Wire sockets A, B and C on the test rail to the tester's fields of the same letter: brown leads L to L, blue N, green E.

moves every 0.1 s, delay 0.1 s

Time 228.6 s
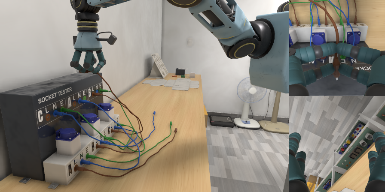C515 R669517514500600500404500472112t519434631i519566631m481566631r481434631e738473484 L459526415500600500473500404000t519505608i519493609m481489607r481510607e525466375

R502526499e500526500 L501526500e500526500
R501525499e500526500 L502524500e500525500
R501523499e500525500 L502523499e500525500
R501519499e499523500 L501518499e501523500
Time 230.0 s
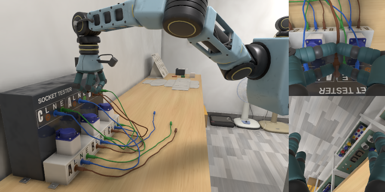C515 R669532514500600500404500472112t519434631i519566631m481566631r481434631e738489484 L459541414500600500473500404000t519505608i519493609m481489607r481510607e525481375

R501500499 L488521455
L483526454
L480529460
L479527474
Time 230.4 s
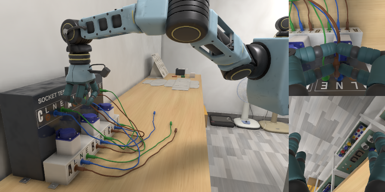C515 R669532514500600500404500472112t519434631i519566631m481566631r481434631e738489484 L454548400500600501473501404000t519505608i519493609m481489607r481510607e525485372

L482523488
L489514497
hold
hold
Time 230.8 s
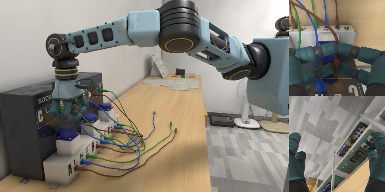C515 R669532514500600500404500472112t519434631i519566631m481566631r481434631e738489484 L448557394500600501473501404000t519505608i519493609m481489607r481510607e521490374

hold
L501499499
hold
L500499500
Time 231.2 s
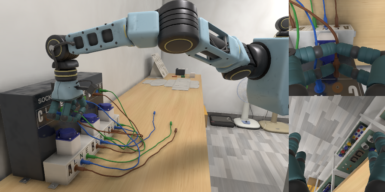C515 R669532514500600500404500472112t519434631i519566631m481566631r481434631e738489484 L447557394500600500473500404000t519505608i519493609m481489607r481510607e521490374

L496498500499500500500
L491498501499500499500
L488498502499500498500
L487499503
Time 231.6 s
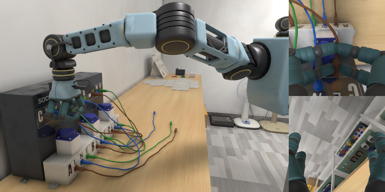C515 R669532514500600500404500472112t519434631i519566631m481566631r481434631e738489484 L445557394501600500473500404000t519505608i519493609m481489607r481510607e519491375

L490499503
L493499502
L495499500
L496499500
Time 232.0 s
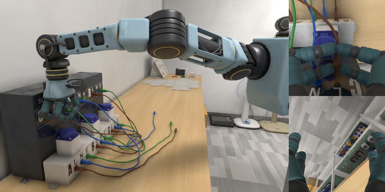C515 R669532514500600500404500472112t519434631i519566631m481566631r481434631e738489484 L441557395502600499473500404000t519505608i519493609m481489607r481510607e515494380

L496499500
L497499501
hold
L498500500
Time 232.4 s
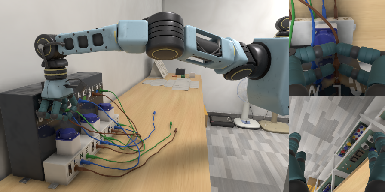C515 R669532514500600500404500472112t519434631i519566631m481566631r481434631e738489484 L440557396502600499473500404000t519505608i519493609m481489607r481510607e514495381

hold
hold
hold
Lt500488489i500518482m500517485r500483485
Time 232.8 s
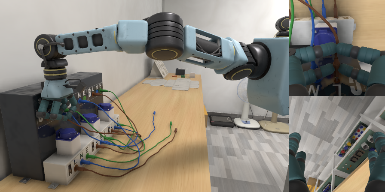C515 R669532514500600500404500472112t519434631i519566631m481566631r481434631e738489484 L440557396501600499473500404000t519505608i519493609m481489607r481510607e514495381

Lt500486487i500521478m500520481r500480481
L499500500t500486486i500521477m500520480
L498500500i500521477r500481481
L496501501m500520480
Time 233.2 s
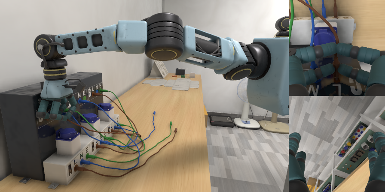C515 R669532514500600500404500472112t519434631i519566631m481566631r481434631e738489484 L440557396501600499473500404000t519505608i519494608m481490607r481509607e514496382

L495501502
L493502502t500486487i500520478m500519482r500482482
L492502502
L492503502i500521477
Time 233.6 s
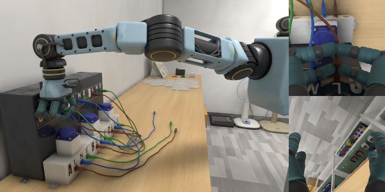C515 R670532514500600500404500472112t519434631i519566631m481566631r481434631e738489484 L439557396501600499473500404000t519505608i519494608m481490607r481508607e513497383

L491503502
L493503502
L493502502
hold
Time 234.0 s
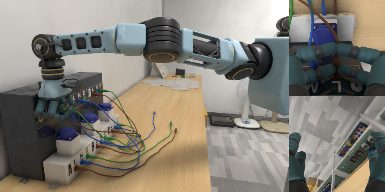C515 R670532514500600500404500472112t519434631i519566631m481566631r481434631e738489484 L438557396501600499473499404000t519505608i519494608m481490607r481509607e512498384

hold
L497502501r500481481
L500502500
L503502499
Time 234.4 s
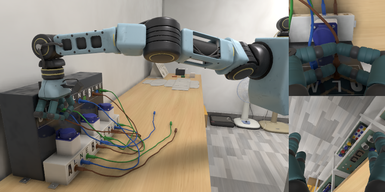C515 R670532514500600500404500472112t519434631i519566631m481566631r481434631e738489484 L438557396501600499473499404000t519505608i519494608m481490607r481509607e512498385

L504501499
L501501500
L498502501
hold
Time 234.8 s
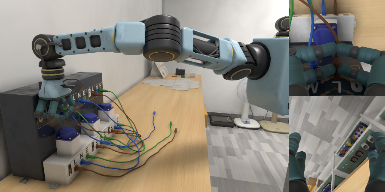C515 R669532514500600500404500472112t519434631i519566631m481566631r481434631e738489484 L438557396501600499473500404000t519505608i519494608m481490607r481509607e513496383

hold
hold
hold
L500502500t500488488i500518480m500517484r500484484
L502500499t500499495i500506491m500507493r500494493
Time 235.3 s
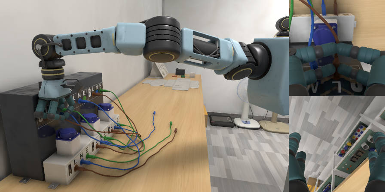C515 R669532514500600500404500472112t519434631i519566631m481566631r481434631e738489484 L438557396501600499473500404000t519505608i519494608m481490607r481509607e512497384

L504491499t500513500i500490499m500492501r500509501
L508480498500501499500t500518502i500483501m500487503r500514503
L522471497500504499500t500518503i500481502m500484504r500516503e516478484
L537470499500509500500t500509502i500488502m500490503r500510503e527470474
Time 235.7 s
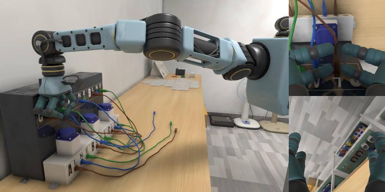C515 R668532514501600500404500472112t519434631i519566631m481566631r481434631e738489484 L439553396502600499472500404017t519518608i519485608m481484608r481516608e513496382

L550481513500515500500r500504501
L556493531501519499500i500499500
L556504546501522499500
L554510554500524498500
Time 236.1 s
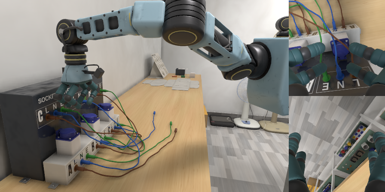C515 R669532514500600500404500472112t519434631i519566631m481566631r481434631e738489484 L455547402501600498456499410031t519524609i519477609m481477609r481523609e524486373

L552512558501526499500
L552513558501528498500
L552512558501529499500
L552512557501530498500
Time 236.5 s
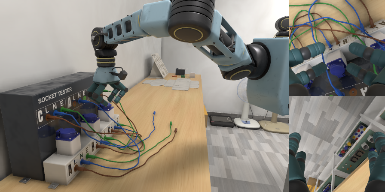C515 R669532514501600500404500472112t519434631i519566631m481566631r481434631e738489484 L473551422501600498430499429031t519524609i519477609m481477609r481523609e527484370

L552512558501531499500
L552513558501531499500
L552513558501531499500
L551513558501531498500
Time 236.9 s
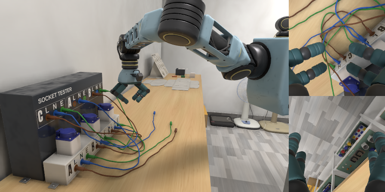C515 R669532514500600500404500472112t519434631i519566631m481566631r481434631e738489484 L491556442500600497409499459031t519524609i519477609m481477609r481523609e522486374

L551514557501531498500
L551517557501531499500
L550523555502529499500
L549528554502528499500
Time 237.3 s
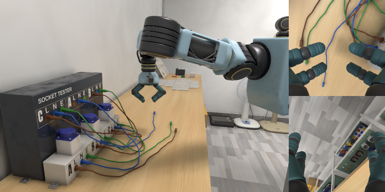C515 R669532514500600500404500472112t519434631i519566631m481566631r481434631e738489484 L508561462500600497400500495031t519524609i519477609m481477609r481523609e511496386

L547534551501526499500
L545538549501524499500
L541539545501521499500
L536537539501518500500
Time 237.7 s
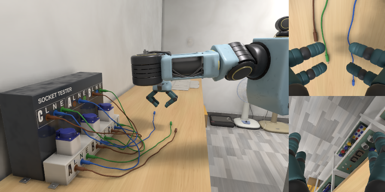C515 R669532514500600500404500472112t519434631i519566631m481566631r481434631e738489484 L524573480501600497403501526031t519524609i519477609m481477609r481523609e504518405

L529533529501514500500
L521527521502510500500
L512517511
hold
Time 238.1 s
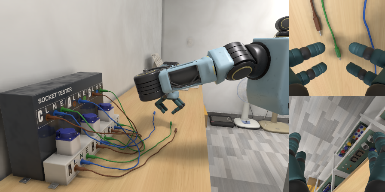C515 R669532514500600500404500472112t519434631i519566631m481566631r481434631e738489484 L533584491500600497409501541031t519524609i519477609m481477609r481523609e507533419

L502502501
hold
hold
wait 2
L500500498
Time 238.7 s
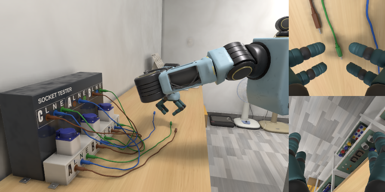C515 R669532514500600500404500472112t519434631i519566631m481566631r481434631e738489484 L534586492500600498409501542031t519524609i519477609m481477609r481523609e507534421

L499500498
hold
hold
hold
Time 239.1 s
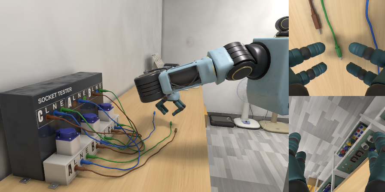C515 R669532514500600500404500472112t519434631i519566631m481566631r481434631e738489484 L533586491500600498409501542031t519524609i519477609m481477609r481523609e507534420

L502509501500494501500t500495500i500505500m500505500r500495500
L504519503500488501500
L505527504500481501500t500495500i500505500m500505500r500495500
L504530504500479501500t500499499i500501500m500501499r500499499
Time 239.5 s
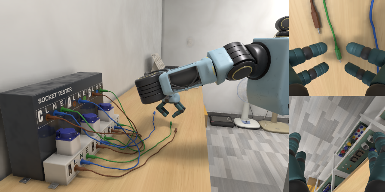C515 R669532514500600500404500472112t519434631i519566631m481566631r481434631e738489484 L534590492500600498406500534023t519519609i519480609m481480609r481519609e508536421

L503530503500483501500t500495497i500506497m500507496r500493496
L502527501500490501500t500499500i500501500m500501500r500499500
L501522500t500496498i500506497m500507497r500494497
L501516499t500501501i500499501m500499501r500501501
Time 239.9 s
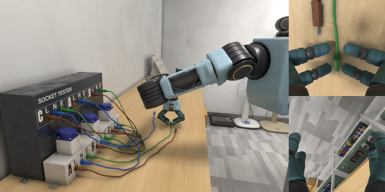C515 R669532514500600500404500472112t519434631i519566631m481566631r481434631e738489484 L535600493499600497401500516016t519516608i519484608m481484608r481516608e510540422

L501509499t500500501i500500501m500499501r500501501
hold
Lm500498502r500502502
Li500499501
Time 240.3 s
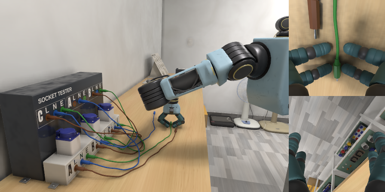C515 R669532514500600500404500472112t519434631i519566631m481566631r481434631e738489484 L535603493499600498401499515016t519516609i519484608m481485608r481515608e510542422

Lm500498502r500502502
L500502499t500496501i500504501m500503502r500497502
Lr500496501
Lt500495500i500505500m500504501
Lt500495500i500505500m500504501r500496501
Lt500495500i500505500m500499501r500501501
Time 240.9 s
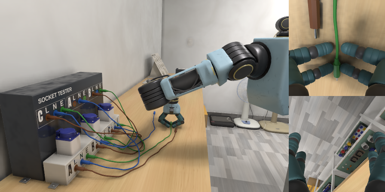C515 R669532514500600500404500472112t519434631i519566631m481566631r481434631e738489484 L535603493499600498401499515009t519512609i519488609m481487608r481513609e510542422

Lt500495500i500505500
Lt500495500i500505500
Lt500495500i500505500
Lt500495500i500505500
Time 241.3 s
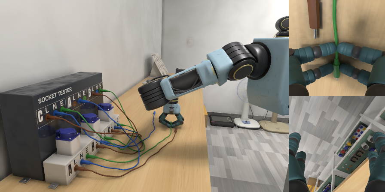C515 R669532514500600500404500472112t519434631i519566631m481566631r481434631e738489484 L535603493499600498401499515000t519507609i519492609m481487608r481512608e510542422

Lt500498498i500503498m500503499r500497499
Lt500494495i500509493m500509495r500491495
Lt500491492i500514488m500514490r500486490
Lt500490492i500514488m500514490r500486490
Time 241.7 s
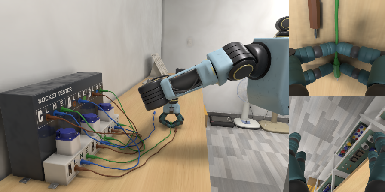C515 R669532514500600500404500472112t519434631i519566631m481566631r481434631e738489484 L535603493499600498401499515000t519506609i519493609m481488608r481512608e510542423

Lt500491493m500513491
Lr500488491
L500501498
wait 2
L500490499
L499479498500499500500
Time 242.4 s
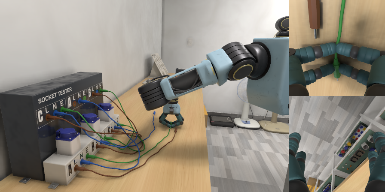C515 R669532514500600500404500472112t519434631i519566631m481566631r481434631e738489484 L535603493499600498401499515000t519505609i519493609m481489608r481510608e510542422

L497463497500495500500
L494452495500489500500
L485446488500483499500
L473444481500478499500
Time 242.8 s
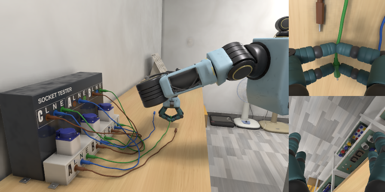C515 R669532514500600500404500472112t519434631i519566631m481566631r481434631e738489484 L534593493499600498400499510000t519505608i519493609m481489608r481510608e509538422

L462447473500474500500
L456450467500471500500
L453453465500469500500
L451455464500467500500
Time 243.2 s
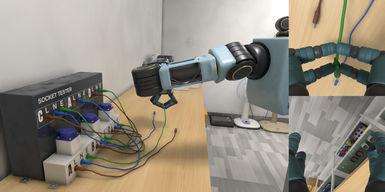C515 R669532514500600500404500472112t519434631i519566631m481566631r481434631e738489484 L523574485500600499402500480000t519505608i519493609m481489608r481510608e504525411

L450458463500466500500
L448463462500465500500
L446469461500466500500e516455465
L444475459500467501500e517465470
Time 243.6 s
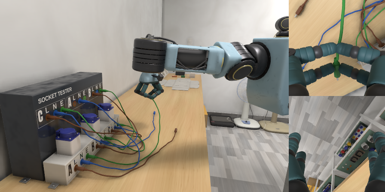C515 R669532514500600500404500472112t519434631i519566631m481566631r481434631e738489484 L505560472501600499418500443000t519505608i519493609m481489608r481510608e506504396

L442481458500468501500
L441486457500469501500
L442493458500472501500
L444499461500476501500
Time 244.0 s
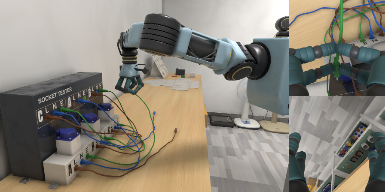C515 R669532514500600500404500472112t519434631i519566631m481566631r481434631e738489484 L485552458501600500447501415000t519505608i519493609m481489608r481510608e512494386

L449506470499481501500
L457513480499486501500
L469516490499492501500
L479516496
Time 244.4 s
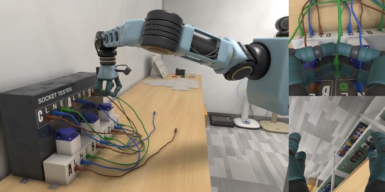C515 R669532514500600500404500472112t519434631i519566631m481566631r481434631e738489484 L466553447501600501470501405000t519505608i519493609m481489608r481510608e512493386

L490511500
hold
L500501500
L501499499500500501500
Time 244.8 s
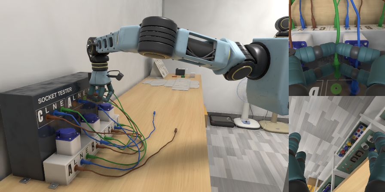C515 R669532514500600500404500472112t519434631i519566631m481566631r481434631e738489484 L460558446500600500473500404000t519505608i519493609m481489608r481510608e510496388

hold
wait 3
L502499500
hold
hold
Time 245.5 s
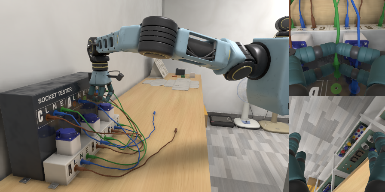C515 R669532514500600500404500472112t519434631i519566631m481566631r481434631e738489484 L460558446500600500473500404000t519505608i519493609m481489608r481510608e510496388

hold
L496498501499502499500
L492497502499503499500
L488497503499503499500
L488498503500502499500
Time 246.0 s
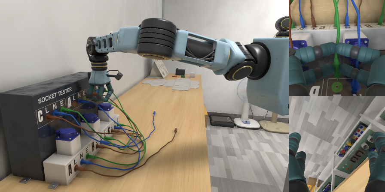C515 R669532514500600500404500472112t519434631i519566631m481566631r481434631e738489484 L459557447500600499471500404000t519505608i519493609m481489608r481510608e509497390

L490499503
L494499502
L495498500
L496499500
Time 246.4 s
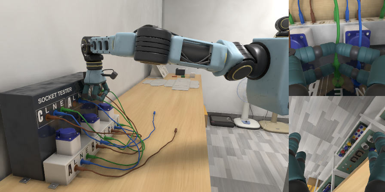C515 R669532514500600500404500472112t519434631i519566631m481566631r481434631e738489484 L455557448502600499470500405000t519505608i519493609m481489608r481510608e507501393

L496499500
L497499501
hold
hold
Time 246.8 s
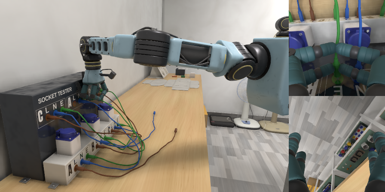C515 R669532514500600500404500472112t519434631i519566631m481566631r481434631e738489484 L454557448502600499470500405000t519505608i519493609m481489608r481510608e507503394

hold
L499500499t500491492i500516485m500515488r500486488
Lt500487487i500521477m500520480r500480480
L498500499i500522476m500521479
L497500500t500486486
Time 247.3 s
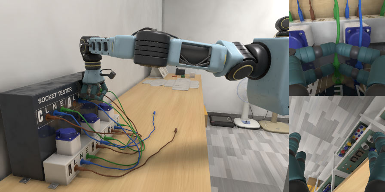C515 R669532514500600500404500472112t519434631i519566631m481566631r481434631e738489484 L454557448501600499470500405000t519505608i519493609m481490608r481510608e507503394

L495501501
L494502501
L494501501
L493501501
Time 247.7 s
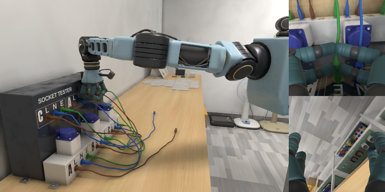C515 R669532514500600500404500472112t519434631i519566631m481566631r481434631e738489484 L452557449501600499470500405000t519505608i519493609m481490608r481510608e506504396

L492502501
L491502501
L492502501
L493501501r500480480
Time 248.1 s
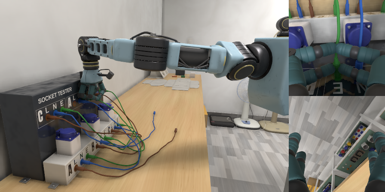C515 R670532514500600500404500472112t519434631i519566631m481566631r481434631e738489484 L451557449501600499470500405000t519505608i519493609m481490608r481510608e506506397

Lt500486487
Lm500519481
L498502500
L501502499
